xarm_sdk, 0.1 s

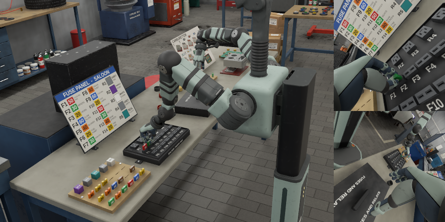R 521 -426 195, 0 0 -100, -14 99 0, 81, tips 13 -10 103, 18 89 104, 3 90 105, -11 90 102. L 512 143 47, 5 0 -100, -99 -13 -5, 5, tips 12 -28 104, 21 -44 106, 6 -46 105, -9 -36 47. Base. Camera -356 1321 920, 48 -75 -44, -86 -51 -6
right.set_servo_cartesian([520.8, -426.3, 194.9, 179.8, -0.2, -172.0])
right.set_gripper_position(850)
right.move_thumb(12.5, -10.3, 103.3)
right.move_index(17.7, 89.0, 104.3)
right.move_middle(3.3, 89.6, 105.3)
right.move_ring(-10.5, 89.9, 102.2)
left.set_servo_cartesian([511.9, 143.2, 46.8, -177.2, -0.3, -82.4])
left.set_gripper_position(52)
left.move_thumb(11.8, -27.9, 104.1)
left.move_index(21.4, -44.5, 106.0)
left.move_middle(6.0, -46.3, 105.1)
left.move_ring(-8.7, -35.9, 47.0)
base.move(0.0, 0.0, 0.0)

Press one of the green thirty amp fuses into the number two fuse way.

right.set_servo_cartesian([519.9, -426.9, 195.4, 179.8, -0.1, -172.0])
left.set_servo_cartesian([509.9, 145.8, 63.8, -177.0, -0.2, -82.5])
left.set_gripper_position(45)
left.move_thumb(11.0, -29.6, 103.2)
left.move_index(20.8, -44.5, 105.8)
left.move_middle(4.9, -46.8, 104.9)
left.move_ring(-8.7, -35.8, 46.9)
